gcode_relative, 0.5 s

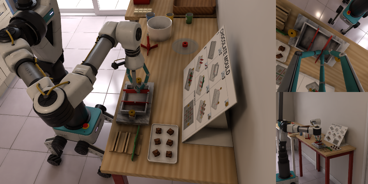R 512 -113 62, 4 -2 -100, -11 99 -3, 0, tips 0 -9 199, 4 3 199, -5 4 199. Base. Camera 765 -806 847, -24 64 -74, 96 26 -8

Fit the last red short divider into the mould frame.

G91 G1 X0.7 Y0.2 Z-8.8 A-0.2 B2.9 C0.1 S2.8
